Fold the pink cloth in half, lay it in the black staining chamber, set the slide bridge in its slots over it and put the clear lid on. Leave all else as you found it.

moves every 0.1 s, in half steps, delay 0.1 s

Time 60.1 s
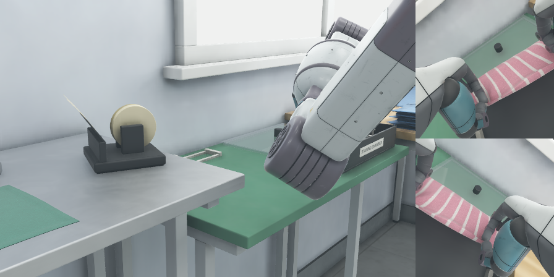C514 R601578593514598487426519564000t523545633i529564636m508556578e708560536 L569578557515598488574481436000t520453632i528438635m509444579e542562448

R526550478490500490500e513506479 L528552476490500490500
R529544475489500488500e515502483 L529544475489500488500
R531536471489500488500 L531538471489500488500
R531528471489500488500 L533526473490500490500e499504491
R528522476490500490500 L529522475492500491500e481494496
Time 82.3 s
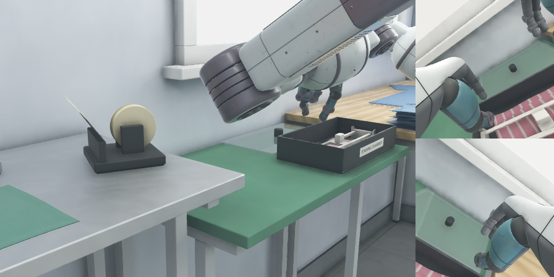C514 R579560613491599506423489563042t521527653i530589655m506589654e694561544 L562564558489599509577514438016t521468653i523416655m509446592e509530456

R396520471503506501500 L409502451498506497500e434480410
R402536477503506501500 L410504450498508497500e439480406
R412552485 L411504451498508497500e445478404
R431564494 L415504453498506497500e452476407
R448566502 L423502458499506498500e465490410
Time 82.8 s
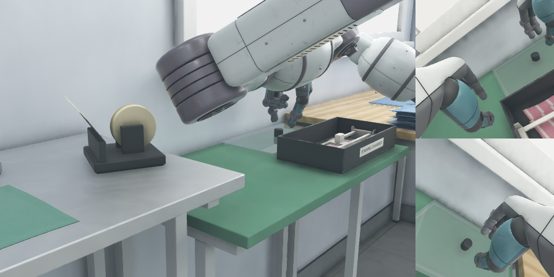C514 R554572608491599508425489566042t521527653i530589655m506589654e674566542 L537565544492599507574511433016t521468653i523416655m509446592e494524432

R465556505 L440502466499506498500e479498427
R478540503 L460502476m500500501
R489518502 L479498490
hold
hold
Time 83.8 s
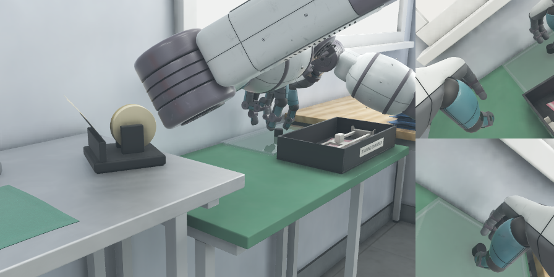C514 R550581608491599508425488565034t522531653i530585655m506585654e672569539 L530565540493599507572510431016t521468653i523416655m509446593e490523421

R500530500t500504500i500495500m500495500
R500522500t500504500i500495500m500495500
R500510500t500504500i500495500m500495500
Rt500504500i500495500m500495500
Rt500505500i500495500m501500500
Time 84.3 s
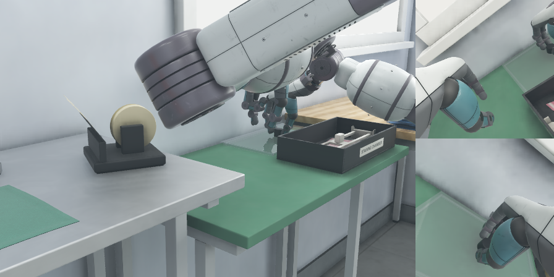C514 R550585608491599508425488565021t522536654i530577655m506578655e672569537 L530565540493599507572510432016t521468653i523416655m509446593e490523421

Rt499500500i500494500m500501500
Rt500505499i500497499m500497499
Rt501513496i500492497m500493498
Rt501519494i500489495
R502498499t501517495i500490496
R502486499i500490497m500493498
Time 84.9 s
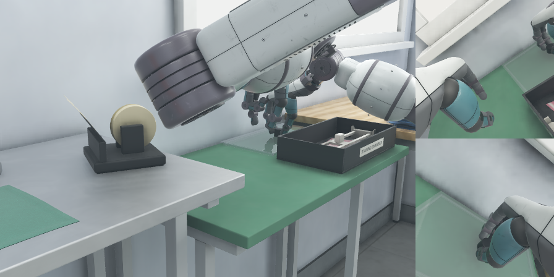C514 R550586608491599508425488565017t522539653i530575654m506578655e672569537 L530565540493599507572510431016t521468653i523416655m509446593e490523421

R502468499
R502440499t502519494i499489496m500492497
R505418494t502521493i499488496
R514406485t502523492i499487495m501491496
R528414474
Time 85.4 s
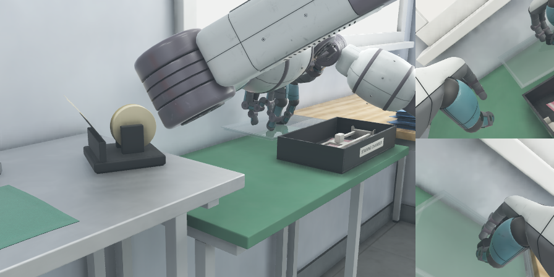C514 R552568606491599508425488566016t522539653i530574654m505577655e671567541 L530565540493599507572510431016t521468653i523416655m509446593e490523421

R550446452
R566480433
R577500424
R577502424
R578506426e579510442
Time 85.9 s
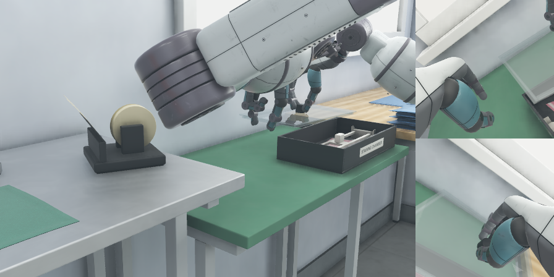C514 R568564591490599508426487565016t522539653i530574654m506577655e687568534 L530565540493599507572510431016t521468653i523416655m509446593e490523421

R575506425
R574506428
R568504432499498498500
R553504447
R536502464
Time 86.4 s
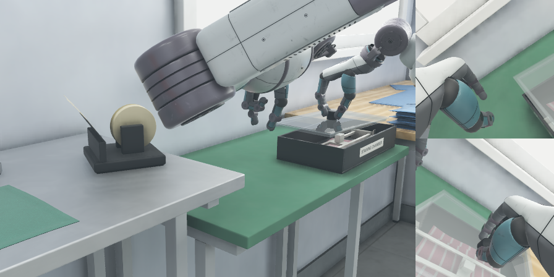C514 R586566573490599508425487565016t522539653i530574654m506577655e706569519 L530565540493599507572510431016t521468653i523416655m509446593e490523421

R518502483
R505502494
hold
hold
R499504496501498497500
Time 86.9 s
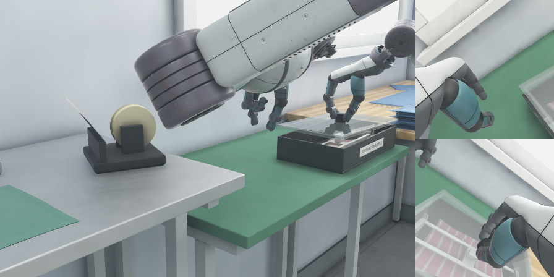C514 R587566572491599508425488565016t522539653i530574654m506577655e709568517 L530565540493599507572510431016t521468653i523416655m509446593e490523421

R498510494504496495500
R497516495505496497500
R499518498503496498500
R499518498
R502514499
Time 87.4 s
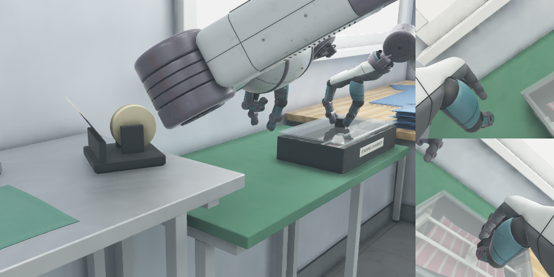C514 R587570571493599510423488562016t522539653i530574654m506577655e710568517 L530565540493599507572510431016t521468653i523416655m509446593e490523421

R502508499
R500502500
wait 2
R500500500t500512497i500493498m500495498
R500498500t500499500i500499500m500499500
R500496500i500501500m500501500
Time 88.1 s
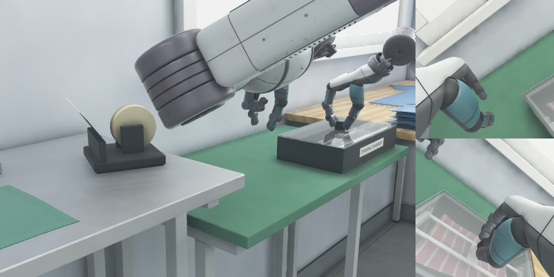C514 R587571571493599510423488562019t522537653i530575654m505578655e710568516 L530565540493599507572510432016t521468653i523416655m509446593e490523421

R500494500
R500492500t500500499i500501500m500501500
R500490500i500501500m500501500
R500482500t500496500i500506500m500505500
R501468502t500491500i500510500m500509499
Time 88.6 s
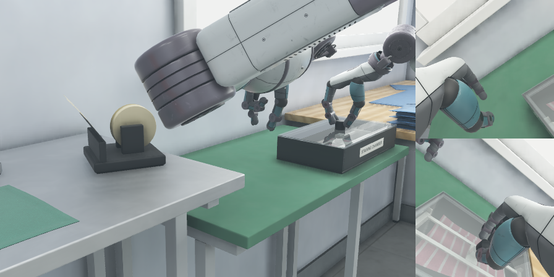C514 R587568571493599510423488562025t522535653i530579654m505581655e710568517 L530565540493599507572510432016t521468653i523416655m509446593e490523421

R506444505t499489500i500513500m500511499
R512424514t499488500i500513500m500511499
R522418526t499489500i499512500m500510500
R528426534i499509500m500508500
R526446531
